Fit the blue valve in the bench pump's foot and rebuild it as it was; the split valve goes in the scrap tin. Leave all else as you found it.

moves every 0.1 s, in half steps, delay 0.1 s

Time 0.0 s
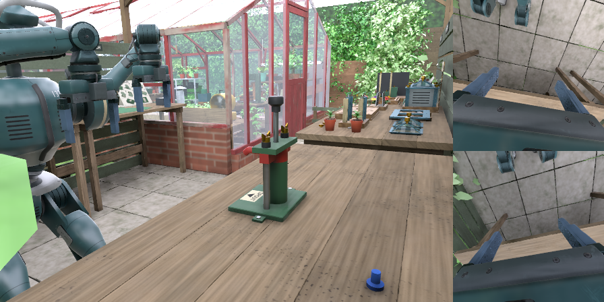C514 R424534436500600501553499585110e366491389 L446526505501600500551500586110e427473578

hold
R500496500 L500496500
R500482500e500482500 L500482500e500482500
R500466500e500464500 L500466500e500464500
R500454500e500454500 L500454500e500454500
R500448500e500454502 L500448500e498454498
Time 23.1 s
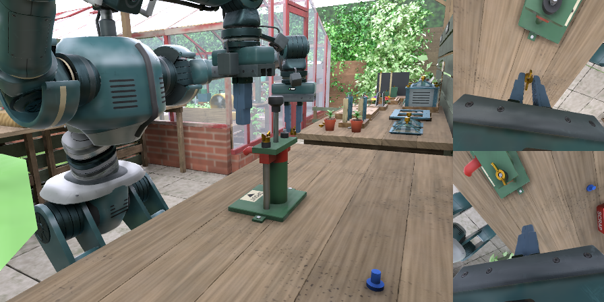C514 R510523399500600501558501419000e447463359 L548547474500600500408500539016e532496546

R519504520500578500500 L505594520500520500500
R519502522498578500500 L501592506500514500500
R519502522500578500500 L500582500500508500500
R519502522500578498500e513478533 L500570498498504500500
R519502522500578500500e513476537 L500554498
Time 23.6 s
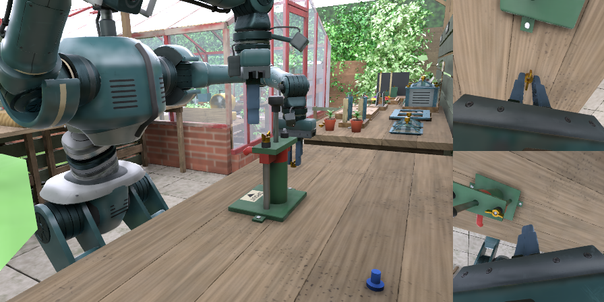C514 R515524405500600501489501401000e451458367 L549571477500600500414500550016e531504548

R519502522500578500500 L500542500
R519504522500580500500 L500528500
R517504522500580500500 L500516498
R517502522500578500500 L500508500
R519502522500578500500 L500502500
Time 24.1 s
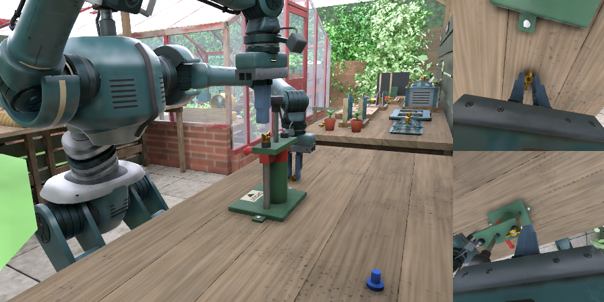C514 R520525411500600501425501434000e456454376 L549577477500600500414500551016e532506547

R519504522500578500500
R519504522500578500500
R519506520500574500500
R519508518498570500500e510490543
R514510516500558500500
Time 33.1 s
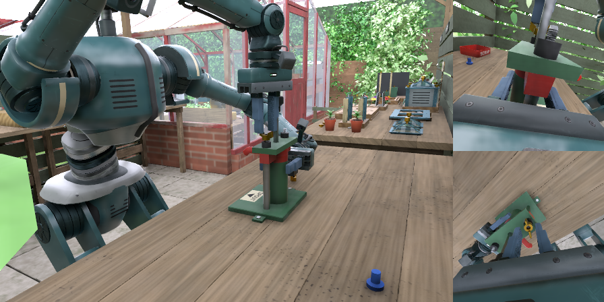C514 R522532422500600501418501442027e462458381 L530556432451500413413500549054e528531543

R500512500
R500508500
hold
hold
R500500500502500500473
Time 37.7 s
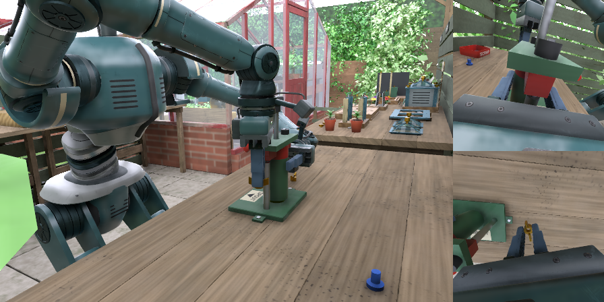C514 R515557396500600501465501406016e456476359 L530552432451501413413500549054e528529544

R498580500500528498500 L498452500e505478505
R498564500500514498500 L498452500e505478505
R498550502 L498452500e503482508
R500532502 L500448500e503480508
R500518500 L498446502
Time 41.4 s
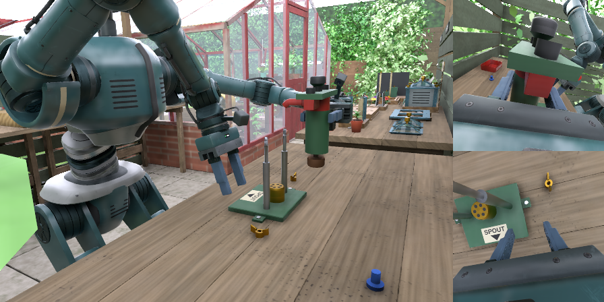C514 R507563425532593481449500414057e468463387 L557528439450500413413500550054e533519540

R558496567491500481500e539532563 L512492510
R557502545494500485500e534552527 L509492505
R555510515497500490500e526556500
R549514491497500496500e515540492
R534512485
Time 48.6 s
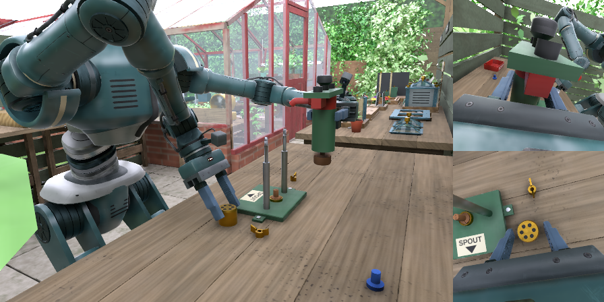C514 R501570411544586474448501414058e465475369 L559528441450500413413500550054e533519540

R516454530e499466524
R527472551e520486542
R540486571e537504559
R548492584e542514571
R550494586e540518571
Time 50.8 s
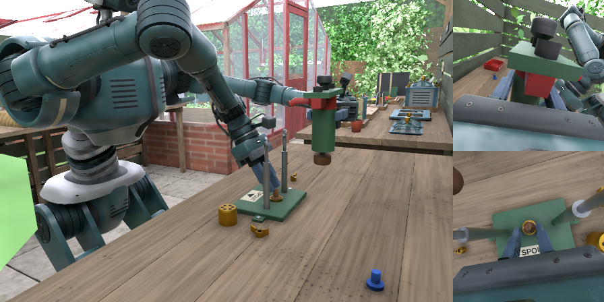C514 R529571433544586474448501415029e478482391 L559528441450500413413500550054e533519540

R504510497
hold
hold
R500498500500500500480
hold
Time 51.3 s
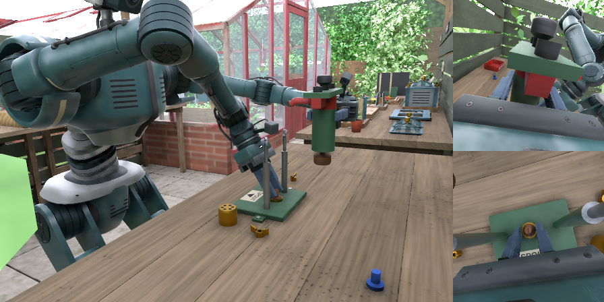C514 R530572433544586474448501415024e478483391 L559528441450500413413500550054e533519540

hold
hold
R498500500500500500495
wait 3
R496488501500500500504
R490474503
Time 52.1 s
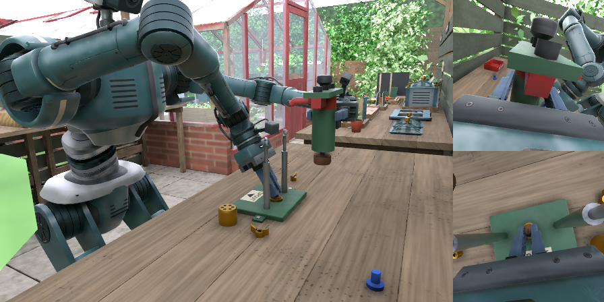C514 R530571433544586474448501415011e478483391 L559528441450500413413500550054e533519540

R474460514e490466503 L498492500
R457454522
R442462518
R437474501
R435484467
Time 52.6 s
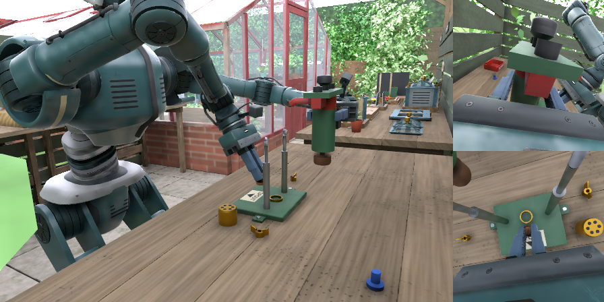C514 R518562436544586474448501414011e475474390 L559528441450500413413500550054e533519540

R434490437
R436496416e458474429
R439496408e449474424
R440496405e440480422
R440498405e432484421
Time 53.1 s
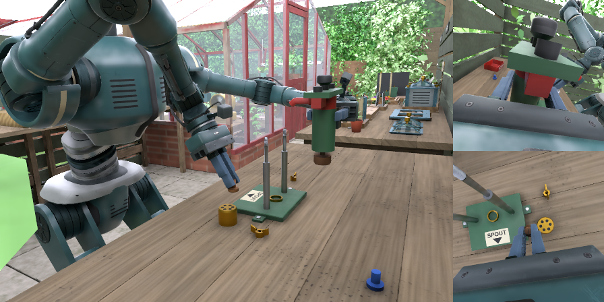C514 R501560414544586474448501414011e462468371 L559528441450500413413500550054e533519540

R442498403e420488418
R448496404
R468496405e403524411
R495498406e398550407
R527502403e410568424
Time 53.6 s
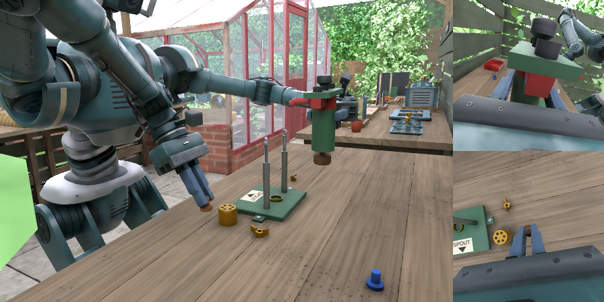C514 R491560389544586474448501414011e437472347 L559528441450500413413500550054e533519540

R551502406498498498500e432566447
R564500410e455554466
R566500412500498500500e473542480
R566500412500498500500e488526490
R566500412e502510498
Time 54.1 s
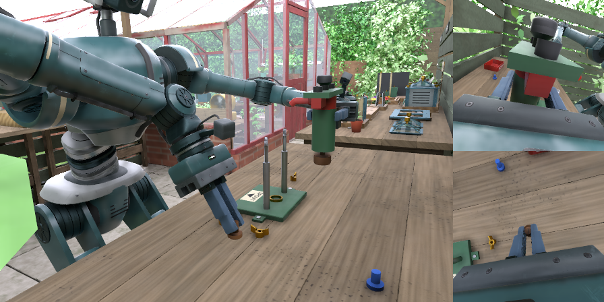C514 R507560364544586475450500414011e425485339 L559528441450500413413500550054e533519540

R566498412500498498500e510502503
R567500414
R567500414500498498500
R567498414
R567500414498498500500
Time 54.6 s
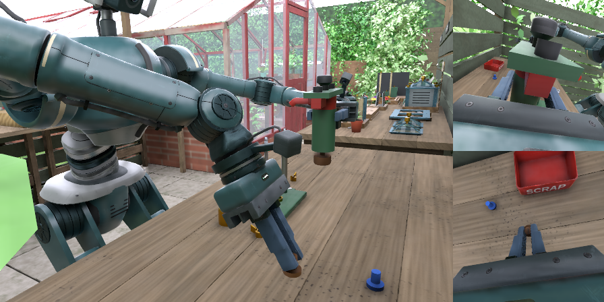C514 R525561339545586476451501413011e431488340 L559528441450500413413500550054e533519540

R569500416498496500500
R565498418
R560498423500498498500
R552498436
R542500452
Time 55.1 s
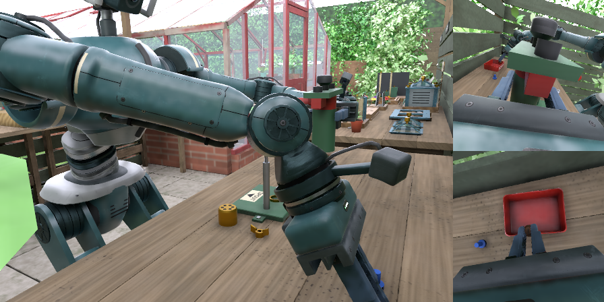C514 R541561317545586476452501412011e445497345 L559528441450500413413500550054e533519540

R528498470
R518498483
R507498493
hold
hold
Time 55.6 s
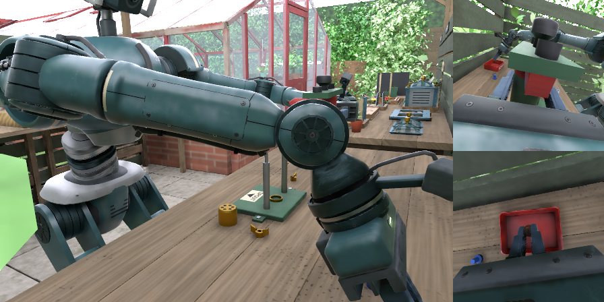C514 R546561312545586476453501412011e451500349 L559528441450500413413500550054e533519540

hold
hold
R498506500
R498518500
R500534500
R500544502
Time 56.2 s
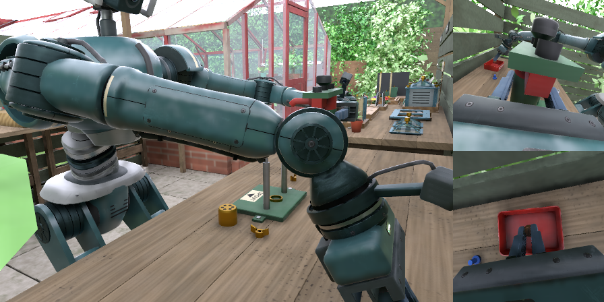C514 R546565312545586476453500412011e451502349 L559528441450500413413500550054e533519540

R498542502
R498534500
R498522500
R498512500500500500517
R498504500
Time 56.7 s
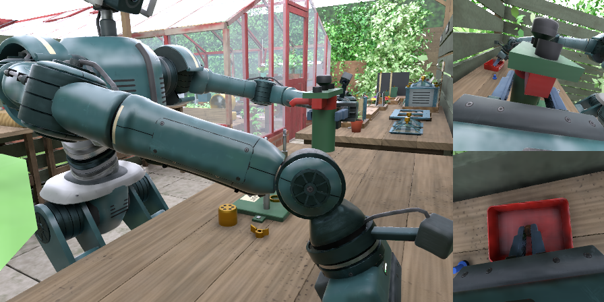C514 R546574312545586476452500412017e453507350 L559528441450500413413500550054e533519540

hold
hold
hold
hold
R500486500
R500470500
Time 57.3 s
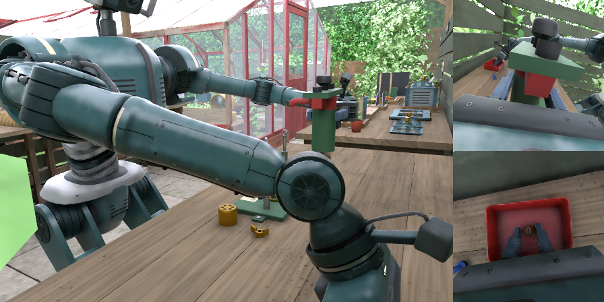C514 R546573312545586476453500412028e453507350 L559528441450500413413500550054e533519540

R498448500
R497436505500498500500
R501438520500496500500e489458493
R504454542500494500500e489460495
R506476568500490500500e491470495
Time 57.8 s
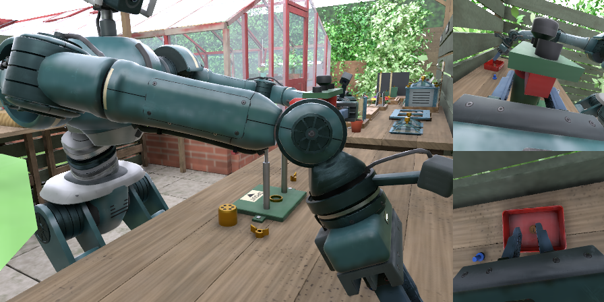C514 R547559317546586477455500411028e450497348 L559528441450500413413500550054e533519540

R507496590500488500500e494476499
R508506602500486500500e501478504
R511508608502484500500
R509508604502484500500
R507512596500486500500
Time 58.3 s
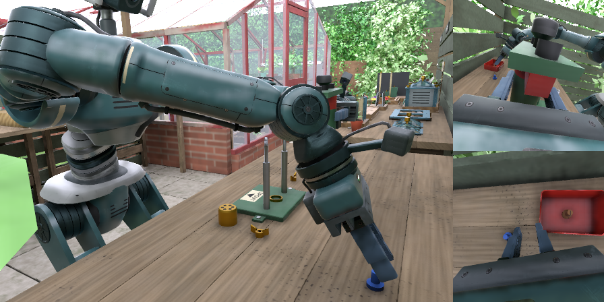C514 R549560343548586484467501406028e451492349 L559528441450500413413500550054e533519540

R507518576500490500500
R503526552500492500500
R500526528
R499520510
R500510502
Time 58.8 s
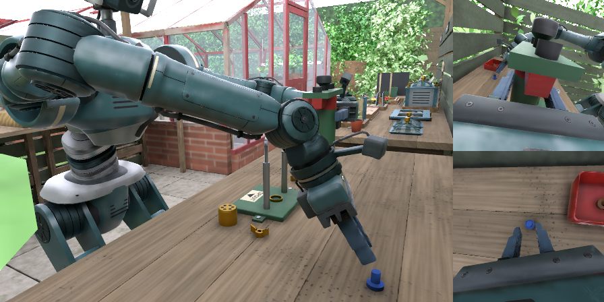C514 R551566356549586486473500404028e454494352 L559528441450500413413500550054e533519540

hold
hold
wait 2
R502508498
R505518495
R511526494
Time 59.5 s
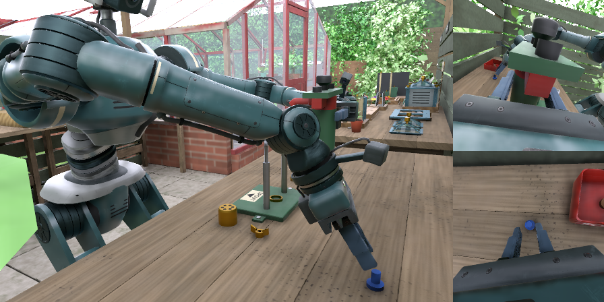C514 R552569355549586486473500404028e455496352 L559528441450500413413500550054e533519540

R513526494
R512520496500500498500
R506512499
R502504500
hold
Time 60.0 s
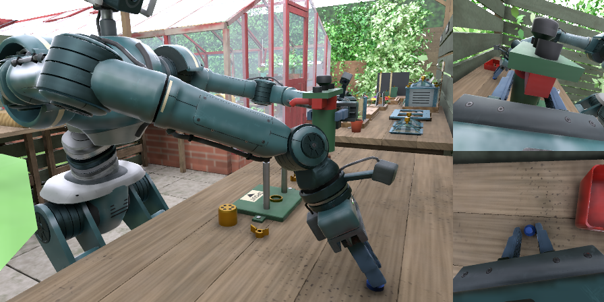C514 R554574354550586486473500404028e458500354 L559528441450500413413500550054e533519540

hold
R498498500500500500480
hold
hold
hold
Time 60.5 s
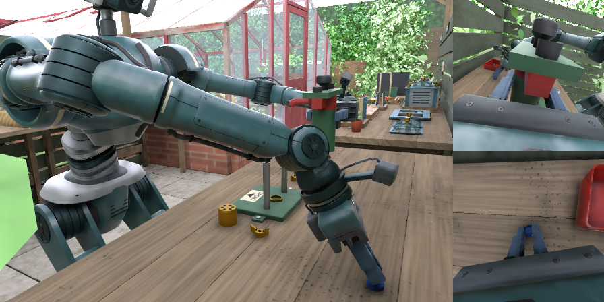C514 R554574354550586486473500404012e458500354 L559528441450500413413500550054e533519540

hold
hold
R498498500500500500495
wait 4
R498488500
R498474500
R493456505
R482446513500502500500
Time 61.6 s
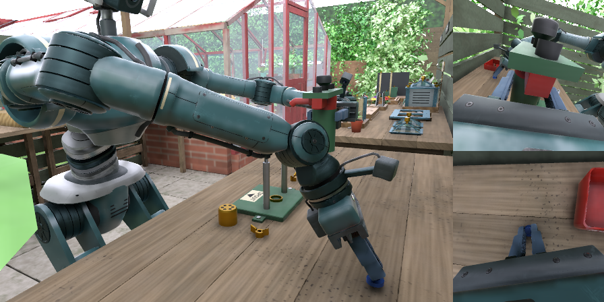C514 R554570354550586486473500404012e456497353 L559528441450500413413500550054e533519540

R463456527500504500500e480452489
R448472544500508500500e474452488
R433488556500510500500e472464486
R422496563500510502500e472466488
R419498568502510502500
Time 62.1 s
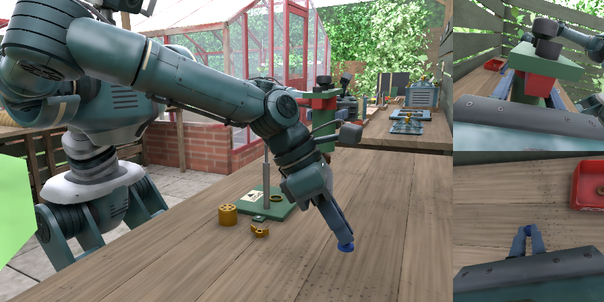C514 R542562365549586483467500406012e449486350 L559528441450500413413500550054e533519540

R419498570502510500500
R417500568500510500500
R419498568500510500500e496486503
R419498570500512502500e503484506
R419500570500512502500e512490510
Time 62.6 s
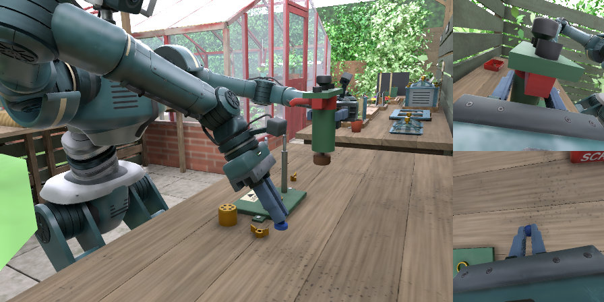C514 R520562384547586479458501409012e446481349 L559528441450500413413500550054e533519540

R419500568500510500500e516492514
R423500567500510500500e525496519
R435500566500510500500e536500527
R450500564500508500500e546504538
R481502567e553506545
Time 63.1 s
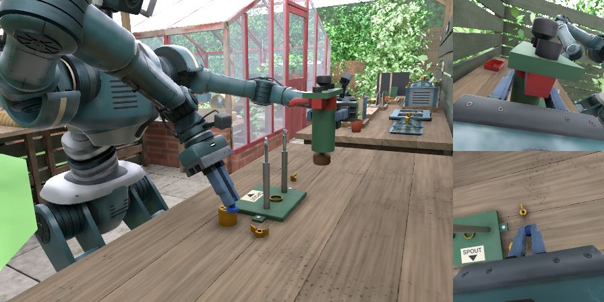C514 R501562402545586474450501414012e454480355 L559528441450500413413500550054e533519540

R510504573500502500500e563510560
R537506580e567514571
R554506585e563516578
R559506587e556518579
R556504581502500500500e545516574
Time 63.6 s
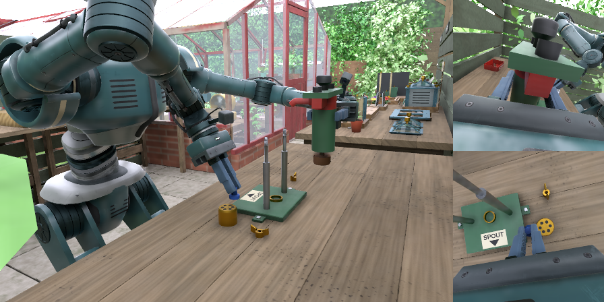C514 R508564423544586473448500414012e471484374 L559528441450500413413500550054e533519540

R554502567e535518564 Le502492500
R553504549
R555504520
R554504496
R546506483
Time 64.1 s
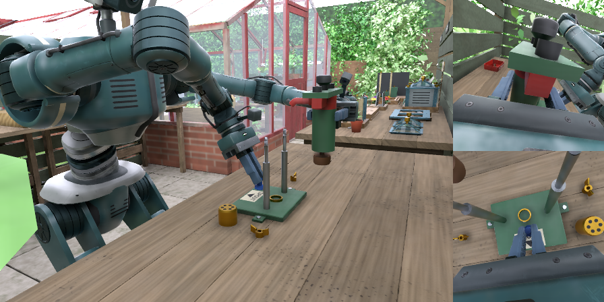C514 R524565436544586474448500415012e477488385 L559528441450500413413501550054e533518540

R534510481
R518512487
R505512495
R500506498
hold
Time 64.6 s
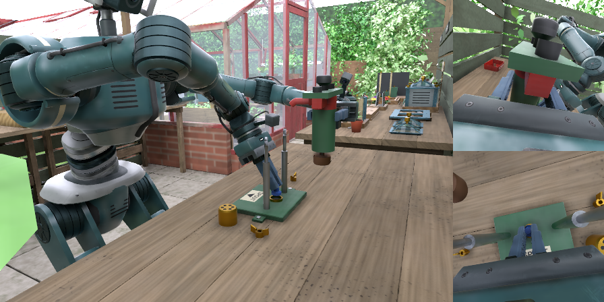C514 R530568433544586474448501414012e477491384 L559528441450500413413500550054e533518540

hold
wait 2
R498500500
R496504501
R496508501
R498510500
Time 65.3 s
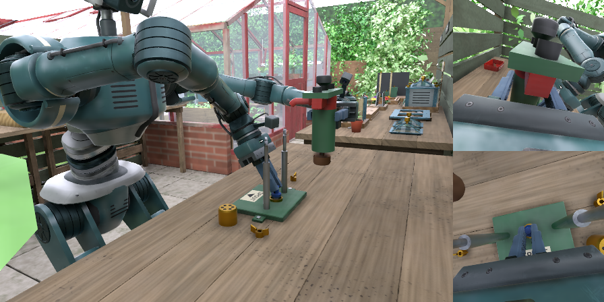C514 R530569432544586474448501414012e477491384 L559528441450500413413500550054e533518540

R498512500
R498512500
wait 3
R500500500
hold
hold
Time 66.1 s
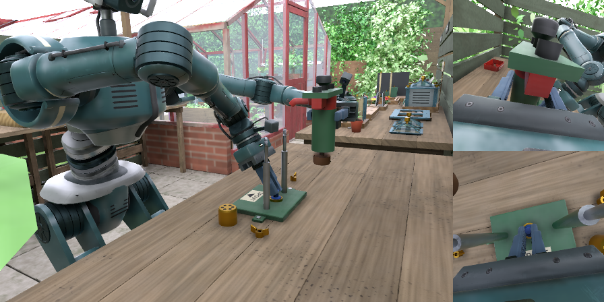C514 R530571432544586474448501414012e478493385 L559528441450500413413500550054e533518540

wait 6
R498498500500500500516
hold
hold
hold
R496494503
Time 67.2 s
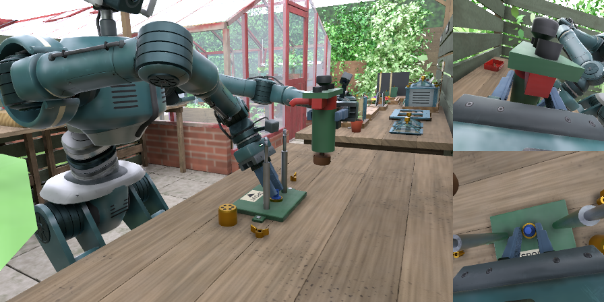C514 R530571432544586474448501414028e478493385 L559528441450500413413500550054e533518540

R491488505
R479474511
R468458517
R458456514500500500529
R452466501
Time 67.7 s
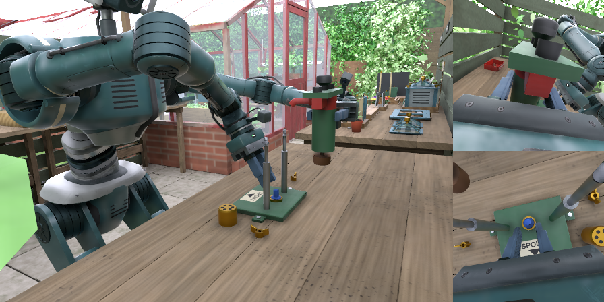C514 R523563435544586474448501414029e477488384 L559528441450500413413500550054e533518540

R440484478
R431500451
R424510436e465486440
R426514432
R435514439
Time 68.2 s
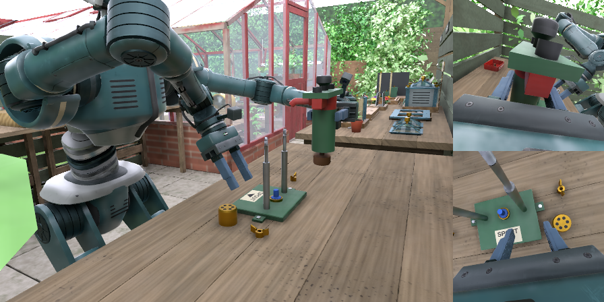C514 R505563423544586474448501414057e469484371 L559528441450500413413500550054e533519540

R446512449
R460508463
R475504477
R484502488
R493500495
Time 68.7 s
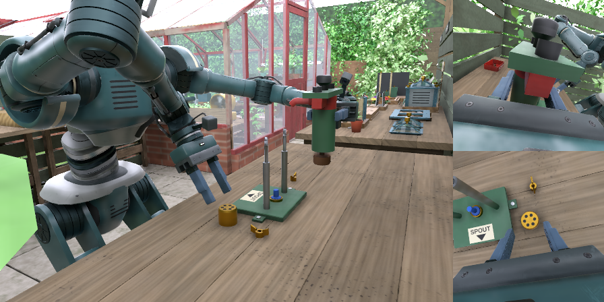C514 R496565414544586474448501414057e463485362 L559528441450500413413500550054e533518540

R498500498
hold
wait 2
R502506498
R507516495e505504503
R515526492
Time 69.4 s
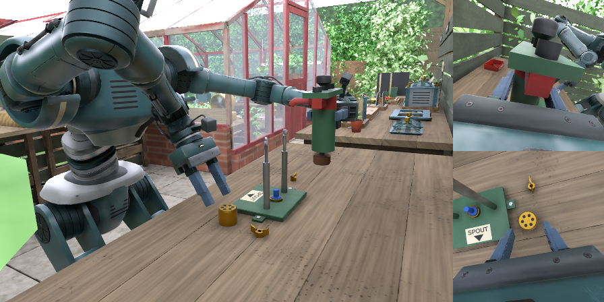C514 R497567413544586474448501414057e463485362 L559528441450500413413500550054e533518540

R519532489
R515532490
R513526492
R509516495
R504510497
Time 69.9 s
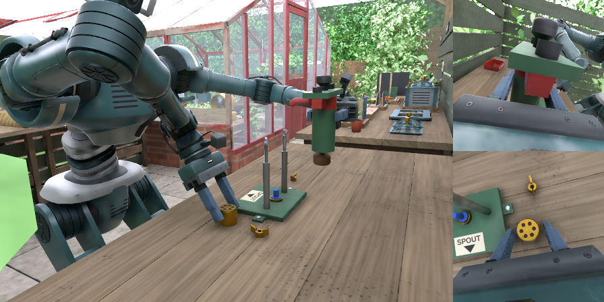C514 R501575411544586474448501414057e464490362 L559528441450500413413500550054e533518540

hold
hold
R498498500500500498476
hold
hold
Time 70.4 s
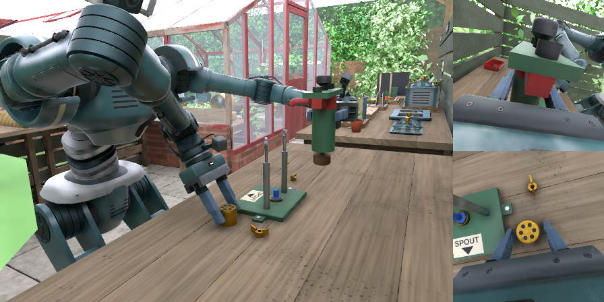C514 R501575411545586474448501414047e464491362 L559528441450500413413500550054e533518540

hold
hold
hold
hold
R500500500500500500490
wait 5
R498488500
R498474502
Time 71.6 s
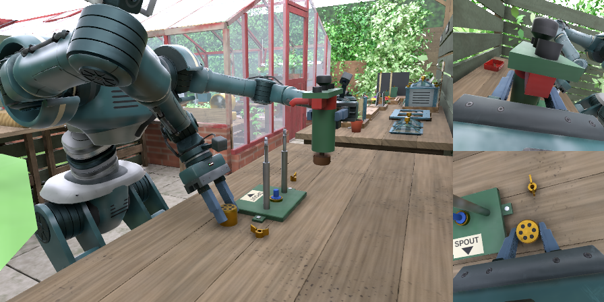C514 R501575411544586474448501414041e464490361 L559528441450500413413500550054e533518540

R503456510e497466506
R509446519
R522454541
R535470562
R543486577e549504572
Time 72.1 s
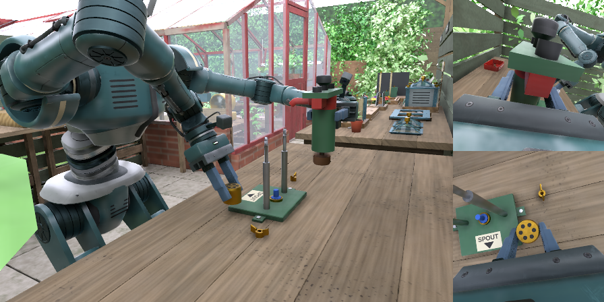C514 R506564419544586474448501414041e467484368 L559528441450500413413500550054e533518540

R548492584e547504578
R549496578
R547496562
R551496531
R555498504
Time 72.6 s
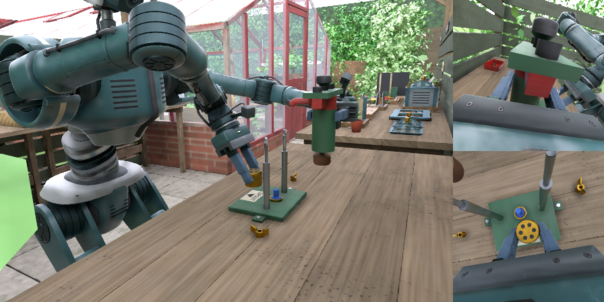C514 R520563436544586474448500415041e476487384 L559528441450500413413500550054e533518540

R552502485
R543506478
R528516482
R513526490
R502524498
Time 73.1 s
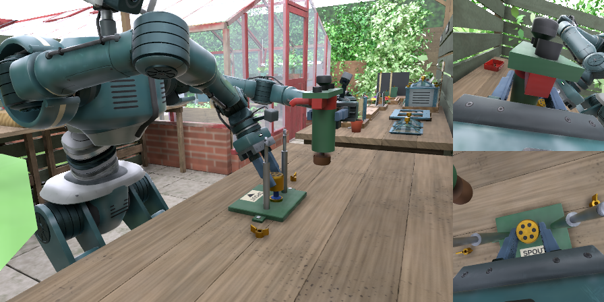C514 R530567432544586474448501414041e477491384 L559528441450500413413500550054e533518540

R498516500
hold
hold
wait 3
R500500500
R500504500
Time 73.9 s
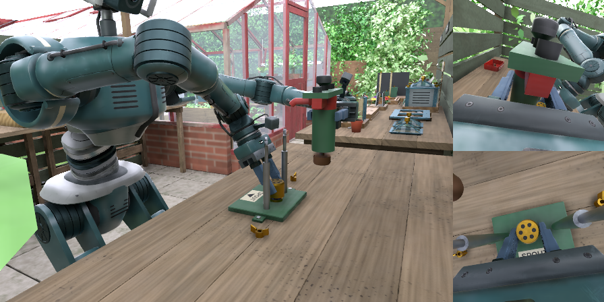C514 R530569432544586474448501414041e477492384 L559528441450500413413500550054e533518540

R498508502
R498510502
R498510500
R498508500
R498504500
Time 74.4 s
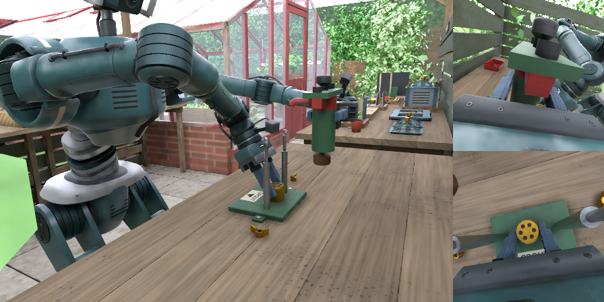C514 R530572432544586474448501414041e478494384 L559528441450500413413500550054e533518540

hold
hold
R498502500500500500517
hold
hold
hold
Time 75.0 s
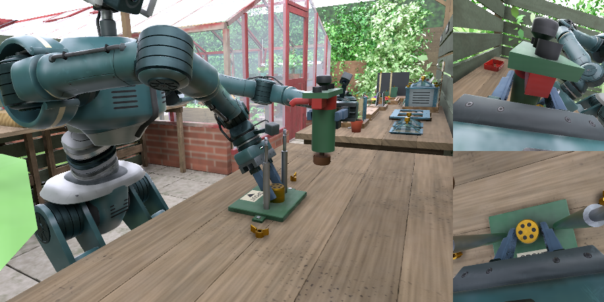C514 R530573432544586474448501414056e478494385 L559528441450500413413500550054e533518540

hold
hold
R496494503
R491484505
R481470511e499474506 L496492499
R470456516e497466505 L494492497
